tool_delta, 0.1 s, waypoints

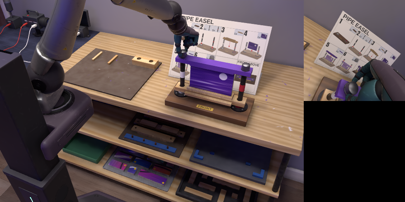R 98 608 1061, 0 100 0, 59 0 80, 16, tips 15 25 124, 15 68 125, 7 45 70, -10 42 61, -21 41 56. Base. Camera 847, -3 63 78, 100 4 0

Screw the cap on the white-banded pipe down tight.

R500500499500500500503t499498500i500503500m500500499r500500499l500500499 B500500500
